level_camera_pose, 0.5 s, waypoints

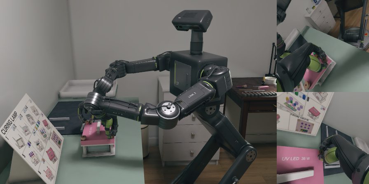R -270 554 1238, 0 100 0, -94 0 35, 19, tips 16 29 124, 24 62 124, 6 63 125, -10 43 55, -22 42 51. L -134 556 1084, 0 100 1, -35 1 -94, 19, tips 14 -29 124, 24 -63 125, 6 -63 124, -10 -43 56, -22 -42 51. Base. Camera 661, -1 31 95, 100 2 0
R432639559500600500406500535019t500500500i500500500m500500500r500500500l500500500 L467639521500600501465501406019t500500500i500500500m500500500r500500500l500500500 B500500500

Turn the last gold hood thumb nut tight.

R433638560500600500403500475032t499494500i500506501m500507501r500499504l501498505 L467639521500600500525500403032t500506500i500492500m500493501r500503505l500502505
